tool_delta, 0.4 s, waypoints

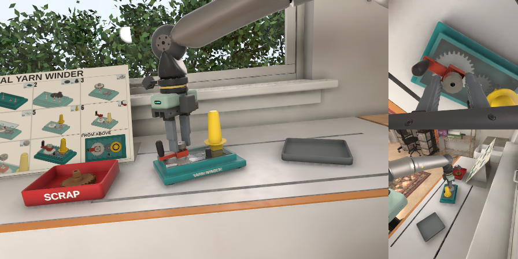R -49 172 559, 0 100 0, 59 0 81, 35. Camera 242, -2 24 97, 100 9 0

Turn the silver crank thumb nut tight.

R500500500500500511465
